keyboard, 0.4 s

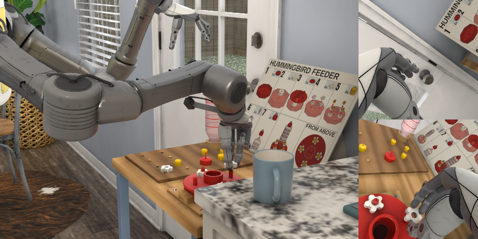R 123 423 1235, 0 100 0, 37 0 93, 24, tips 15 29 134, 26 71 135, 7 68 135, -11 47 60. L 33 196 1785, 12 95 30, -97 18 -18, 104, tips 9 10 133, 25 -112 135, 6 -113 135, -11 -113 131. Base. Camera 508, 0 25 97, 100 1 0

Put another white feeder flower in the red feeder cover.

R> d1 f16 x15
